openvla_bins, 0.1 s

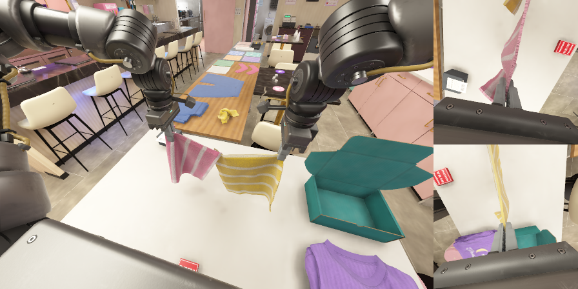R 188 30 419, 0 71 71, 28 -68 68, 3. L -157 -26 503, 1 71 70, -24 68 -69, 4. Base. Head 15 45. Camera 674, 0 -71 -71

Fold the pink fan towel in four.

128 128 128 128 128 128 0 125 127 128 128 128 128 14 128 128 128 128 128
